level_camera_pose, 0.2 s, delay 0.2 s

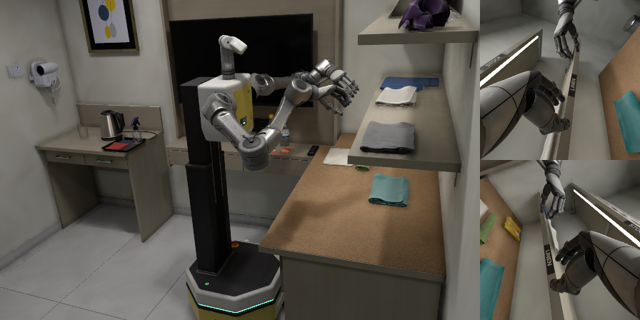R 398 469 1728, 72 69 -10, 53 -45 71, 40, tips 14 23 134, 25 79 136, 7 79 135, -11 79 132. L 498 470 1974, 59 69 -42, 11 44 89, 37, tips 14 -24 134, 25 -77 136, 6 -77 135, -12 -78 131. Base. Camera 887, -2 36 93, 100 7 0
R599617682572569490553455571040t500500500i500500500m500500500r500500500 L624618743559569458511544589037t500500500i500500500m500500500r500500500 B500500500

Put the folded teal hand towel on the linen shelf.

R598636681568573490554459573040m500501500 L622636740555573460512541591037
